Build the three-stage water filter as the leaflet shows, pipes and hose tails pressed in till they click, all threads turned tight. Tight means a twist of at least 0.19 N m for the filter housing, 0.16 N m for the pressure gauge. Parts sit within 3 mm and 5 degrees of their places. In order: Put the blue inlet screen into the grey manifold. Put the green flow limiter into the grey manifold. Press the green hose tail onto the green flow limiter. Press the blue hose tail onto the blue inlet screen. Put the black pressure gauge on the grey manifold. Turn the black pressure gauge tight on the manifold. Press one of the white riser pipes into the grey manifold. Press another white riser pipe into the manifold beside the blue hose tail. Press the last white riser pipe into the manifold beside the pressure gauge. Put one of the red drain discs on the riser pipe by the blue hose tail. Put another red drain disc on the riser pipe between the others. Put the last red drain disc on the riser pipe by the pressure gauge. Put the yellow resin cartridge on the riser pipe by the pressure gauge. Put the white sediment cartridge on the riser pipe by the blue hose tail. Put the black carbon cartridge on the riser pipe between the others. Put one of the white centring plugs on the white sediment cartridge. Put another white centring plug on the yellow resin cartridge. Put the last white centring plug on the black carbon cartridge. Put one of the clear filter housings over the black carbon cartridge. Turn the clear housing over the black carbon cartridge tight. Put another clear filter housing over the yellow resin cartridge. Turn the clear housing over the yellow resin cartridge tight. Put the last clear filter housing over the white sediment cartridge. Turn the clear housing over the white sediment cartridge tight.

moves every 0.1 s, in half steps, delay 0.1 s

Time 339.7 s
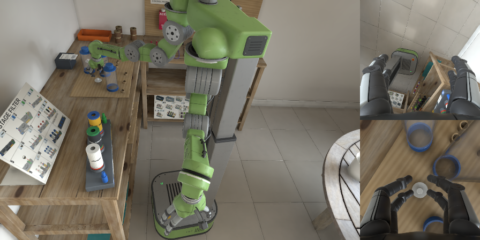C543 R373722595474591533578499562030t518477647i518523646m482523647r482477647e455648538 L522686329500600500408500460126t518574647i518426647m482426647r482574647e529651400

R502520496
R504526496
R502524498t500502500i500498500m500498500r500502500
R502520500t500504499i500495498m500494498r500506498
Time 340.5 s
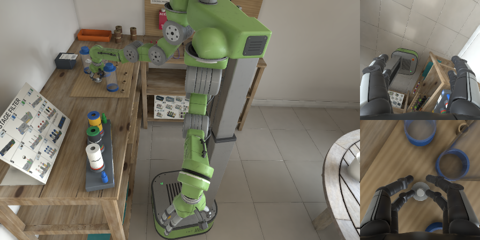C543 R373730594474591533578499562025t518479646i518520646m482520646r482480646e453649538 L522686329500600500408500460126t518574647i518426647m482426647r482574647e529651400

Rt500502500i500498500m500497500r500503500
Rt500505500i500495500m500495500r500505500
Rr500505500
Rt500505500i500495500m500495500r500505500
Rt500505500i500495500m500495500r500505500
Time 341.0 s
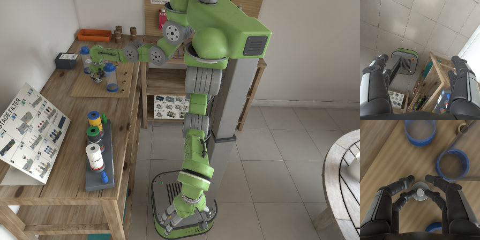C543 R373730594474591533578499562017t518483646i518517646m482517647r482484647e453649538 L522686329500600500408500460126t518574647i518426647m482426647r482574647e529651400

Rt500505500i500495500m500499500r500501500
Rt500505500i500495500
Rt500505500i500495500m500500499
Rt500505500i500495500
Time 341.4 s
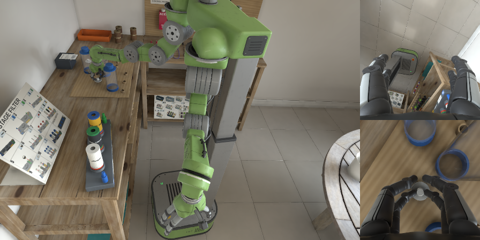C543 R373730594474591533578499562006t518490646i518511647m482516647r482484647e453649538 L522686329500600500408500460126t518574647i518426647m482426647r482574647e529651400

Rt500505500i500495500
Rt500502500i500497500r500502499
Rt500502498i500495497m500493498r500508497
Rt500507496i500489494m500486495r500514494
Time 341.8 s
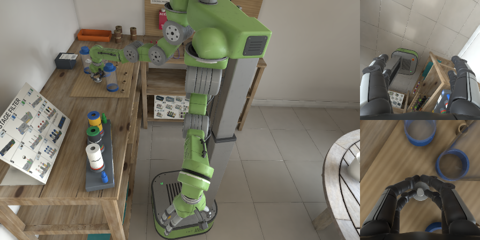C543 R373730594474591533578499562000t518493647i518507647m482516647r482485647e453649538 L522686329500600500408500460126t518574647i518426647m482426647r482574647e529651400

Rt500512493i500482490m500480491r500520491
Rt500505497i500492496m500489496r500511496
Rt500501500i500498499m500496499r500505499
Rt501500500i500499499
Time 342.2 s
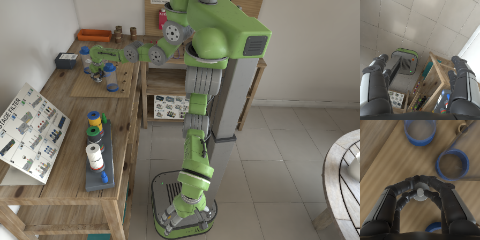C543 R373730594474591533578499562000t518494645i518506645m482515646r482486646e453649538 L522686329500600500408500460126t518574647i518426647m482426647r482574647e529651400

R502496498t500501499
R502484498t500501499i500498499m500495498
R502470494500498500500
R501450474500492498500
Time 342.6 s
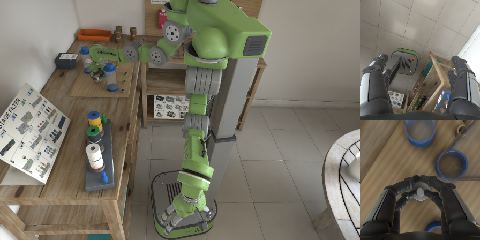C543 R372728594474591533578499562000t518493645i518507645m482516647r482486647e454649538 L522686329500600500408500460126t518574647i518426647m482426647r482574647e529651400

R501438448500484496500t500502500i500497499
R498434426502476494500
R500440412504472492500
R501446404504470492500t500502499
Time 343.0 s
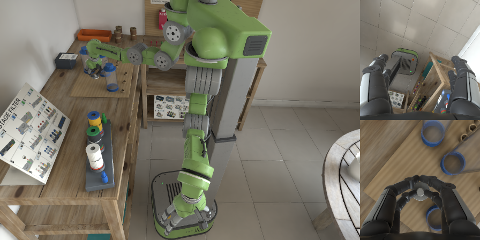C543 R372715582473591531569496572000t518493646i518507646m482516646r482486647e458649532 L522686329500600500408500460126t518574647i518426647m482426647r482574647e529651400

R501454400502470492500
R503458398502470492500e521504459
R507460398502472492500
R511464398502474492500
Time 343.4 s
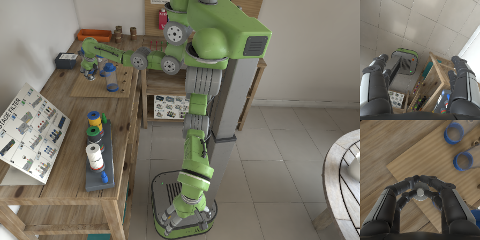C543 R373704557471592527549490587000t518493646i518507646m482516646r482486647e466650520 L522686329500600500408500460126t518574647i518426647m482426647r482574647e529651400

R513466398502474494500
R517468395500474494500
R521470397500476492500
R523472397500476494500
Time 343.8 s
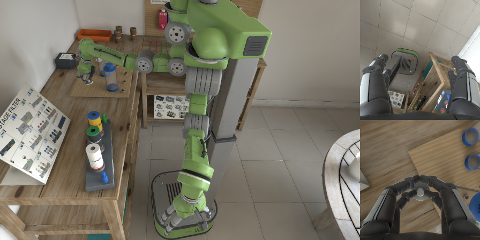C543 R376698538470592523533487594000t518493646i518507646m482516646r482486647e470649514 L522686329500600500408500460126t518574647i518426647m482426647r482574647e529651400

R523474397500476494500
R525474397500478494500
R529476397500478494500e517508472
R529478397500478496500e515514474
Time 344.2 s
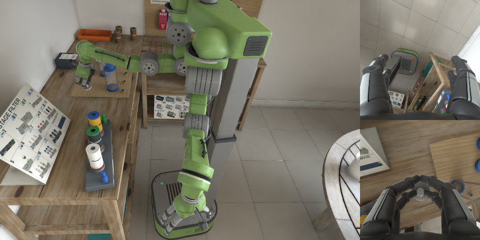C543 R382692512470593519514485598000t518493646i518507646m482516646r482486647e477649505 L522686329500600500408500460126t518574647i518426647m482426647r482574647e529651400

R529480397498476496500e513514476
R533482397496476496500e511506476
R533482399496476496500e511500478
R533482399496476496500e507504476
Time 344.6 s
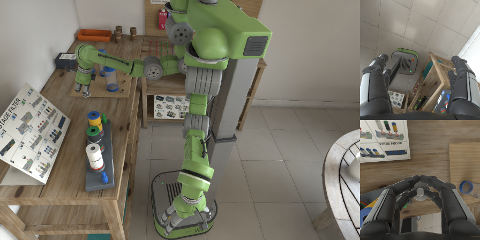C543 R388688493469594513498485599000t518493646i518507646m482516646r482486647e480651501 L522686329500600500408500460126t518574647i518426647m482426647r482574647e529651400

R533482397496476498500e507504476
R535484399496474498500e509500478
R535486399494474498500
R537488399492476500500
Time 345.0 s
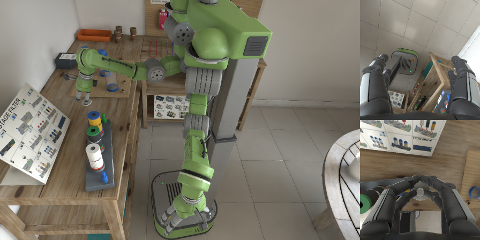C543 R395684470468595505480488597000t518493646i518507646m482516646r482486647e482651496 L522686329500600500408500460126t518574647i518426647m482426647r482574647e529651400

R537488401492476500500
R537490401492476500500
R537492401492478502500
R539494401492478502500
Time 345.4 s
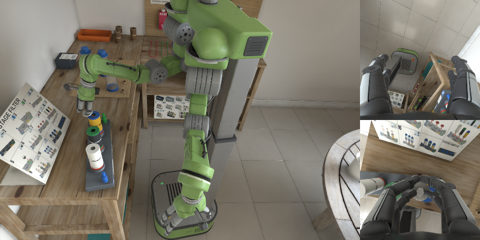C543 R403682448467594495463492593000t518493646i518507646m482516646r482486647e484650492 L522686329500600500408500460126t518574647i518426647m482426647r482574647e529651400

R539496401492478502500
R539498403492480502500
R539500403490480502500
R537502409490482504500
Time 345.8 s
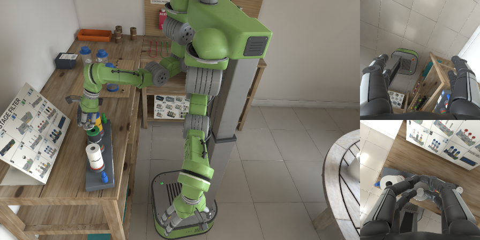C543 R412682425467593485449495586000t518493646i518507646m482516646r482486647e485649486 L522686329500600500408500460126t518574647i518426647m482426647r482574647e529651400

R536504417490484504500
R530508433492486502500
R523510449494490502500
R515510470494494502500
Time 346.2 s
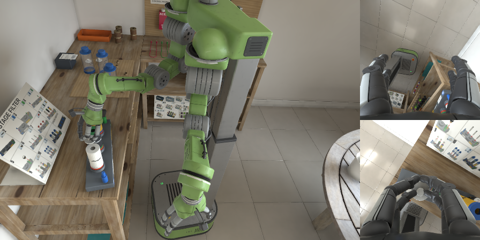C543 R419683408467591477440498580000t518493646i518507646m482516646r482486647e486650480 L522686329500600500408500460126t518574647i518426647m482426647r482574647e529651400

R510510486
R504508496498498500500
R502506502
R502504504
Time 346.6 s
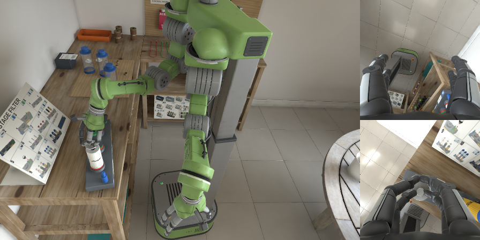C543 R420685404467591474438500579000t518493646i518507646m482516646r482486647e487651479 L522686329500600500408500460126t518574647i518426647m482426647r482574647e529651400

R502504502
hold
R502500502
R502500504
hold
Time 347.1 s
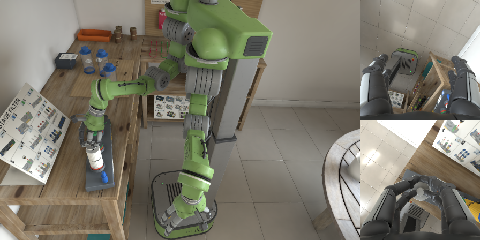C543 R420686404467591474438500578000t518493646i518507646m482516646r482486647e487651479 L522686329500600500408500460126t518574647i518426647m482426647r482574647e529651400

R500500502
hold
R502500502
hold
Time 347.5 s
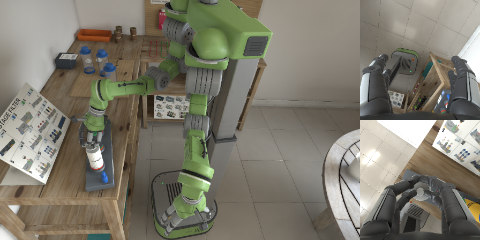C543 R420687404467591474438500578000t518493646i518507646m482516646r482486647e487651479 L522686329500600500408500460126t518574647i518426647m482426647r482574647e529651400

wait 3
R502498504
R502500506
R502500506
hold
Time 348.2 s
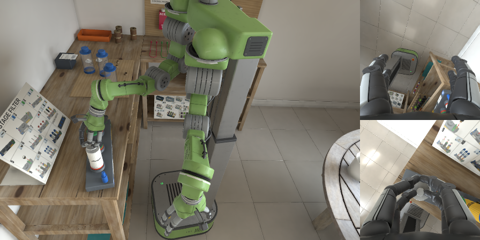C543 R420687405467591474438500578000t518493646i518507646m482516646r482486647e487651479 L522686329500600500408500460126t518574647i518426647m482426647r482574647e529651400

R500498504
hold
hold
R502504504
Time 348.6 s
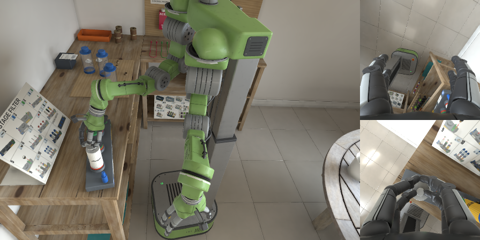C543 R420687405467591474438500578000t518493646i518507646m482516646r482486647e487651479 L522686329500600500408500460126t518574647i518426647m482426647r482574647e529651400

R502508506
R502508506
R500508504
R500510502
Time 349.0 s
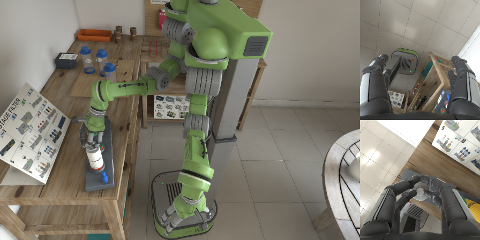C543 R420689405467591474438500578000t518493646i518507646m482516646r482486647e487652480 L522686329500600500408500460126t518574647i518426647m482426647r482574647e529651400

R502510502
R502508502
R502506502
hold
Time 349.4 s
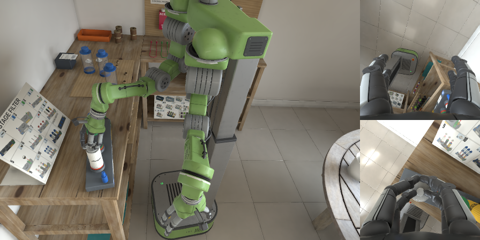C543 R420691405467591474438500578000t518493646i518507646m482516646r482486647e488653480 L522686329500600500408500460126t518574647i518426647m482426647r482574647e529651400

R502500502
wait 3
Rt500498500i500501500m500497499r500503499
Rt500491501i500508501m500501500r500498500
Rt500488501i500513501m500504500r500495500
Rt500490501m500504500r500495500
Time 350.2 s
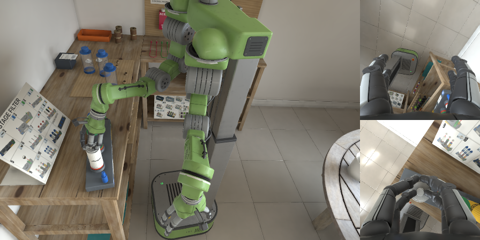C543 R420692405467591474438500578007t518488646i518510646m482517647r482484647e488653480 L522686329500600500408500460126t518574647i518426647m482426647r482574647e529651400

hold
Rt500498500
hold
hold
hold
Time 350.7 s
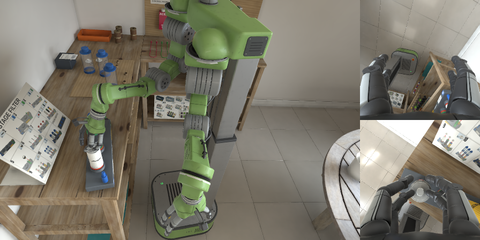C543 R420692405467591474438500578023t518480647i518520647m482520647r482480647e488653480 L522686329500600500408500460126t518574647i518426647m482426647r482574647e529651400

R502486504t500497500i500503500m500503500r500497500
R502474508
R501472532500504500500
R500478560502510500500
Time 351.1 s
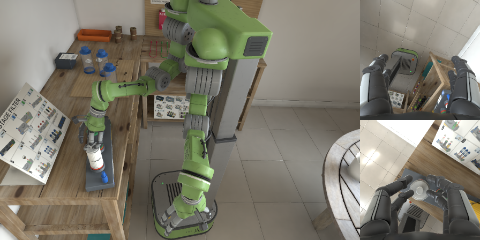C543 R420687408467591474439500579029t518478647i518522647m482523647r482477647e488652482 L522686329500600500408500460126t518574647i518426647m482426647r482574647e529651400

R500490584502514498500
R501500600502516496500
R499504608500516496500e525524549
R499504608500516496500e527530545
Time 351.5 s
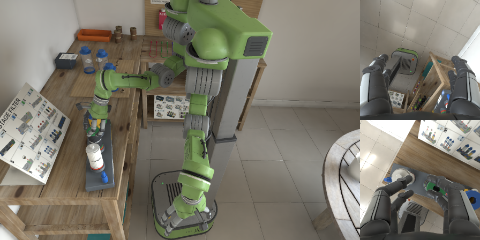C543 R420687425466591478447500585029t518477647i518523647m482523647r482477647e492653489 L522686329500600500408500460126t518574647i518426647m482426647r482574647e529651400

R501504606502516496500
R501502604504514498500
R501500600504512498500e531512535
R503500592502510498500e525518527
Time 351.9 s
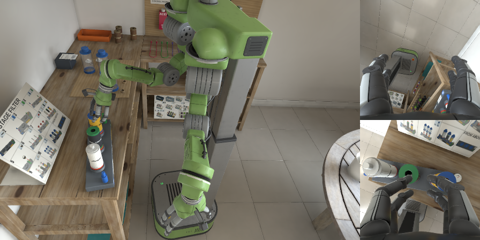C543 R419687448465592482456501590029t518477647i518523647m482523647r482477647e499657500 L522686329500600500408500460126t518574647i518426647m482426647r482574647e529651400

R504500578502508498500e523512521
R504500560
R501498540502504500500
R501500524
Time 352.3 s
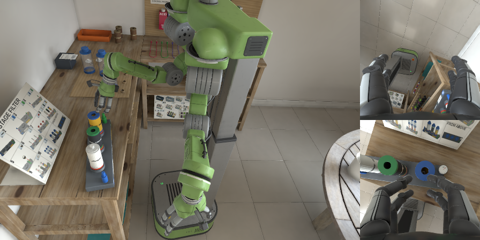C543 R420687463465592484460501592029t518477647i518523647m482523647r482477647e504660505 L522686329500600500408500460126t518574647i518426647m482426647r482574647e529651400

R500500512
hold
hold
hold
hold
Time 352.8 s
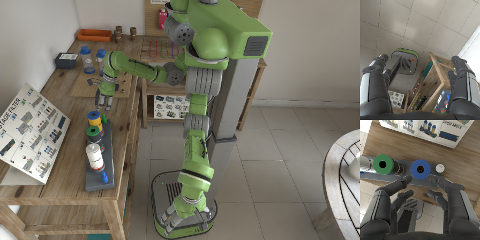C543 R419687465465592485461500592029t518477647i518523647m482523647r482477647e505660505 L522686329500600500408500460126t518574647i518426647m482426647r482574647e529651400

B501497502
B502488507
B505476513
B507464520
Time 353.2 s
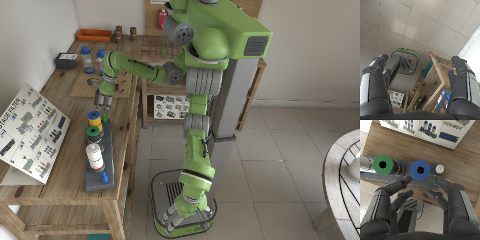C543 R419687465465592485460500592029t518477647i518523647m482523647r482477647e504660507 L523687331500600501409500459126t518574647i518426647m482426647r482574647e529651402

B510454525
B512447529
B513442532
B513442533
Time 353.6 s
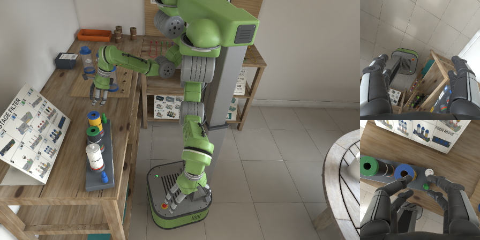C543 R409687476467592482453500588029t518477647i518523647m482523647r482477647e493660522 L524686351500600500412500452126t518574647i518426647m482426647r482574647e525651420

B512444531
B511449528
B509456524
B507466519
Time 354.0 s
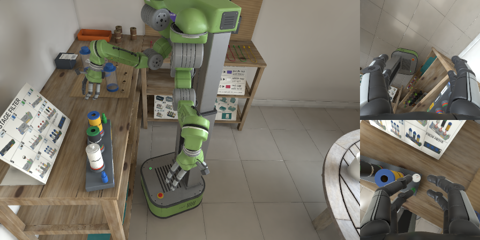C543 R398687486469592478445501583029t518477647i518523647m482523647r482477647e476660540 L524686372500600500417500444126t518574647i518426647m482426647r482574647e518651441

B505478513
B502490506
hold
hold
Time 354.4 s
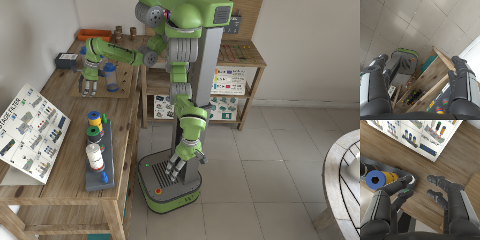C543 R393687489469592477442501581029t518477647i518523647m482523647r482477647e469660547 L523686379500600500419500441126t518574647i518426647m482426647r482574647e515651449

hold
hold
hold
hold
